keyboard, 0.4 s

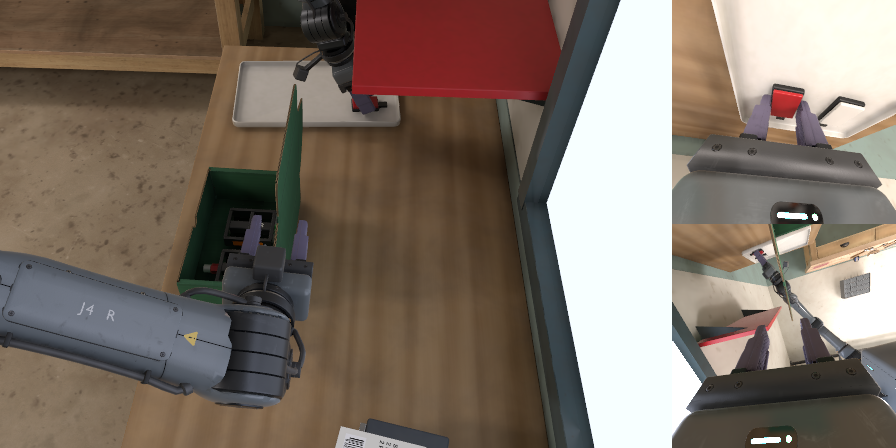R -70 649 521, 6 20 98, -99 -9 8, 45. L 63 915 1084, 41 91 2, -4 -1 100, 37. Base. Camera 937, 0 77 64, 100 0 0

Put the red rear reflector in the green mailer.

L> a10 r17 x5
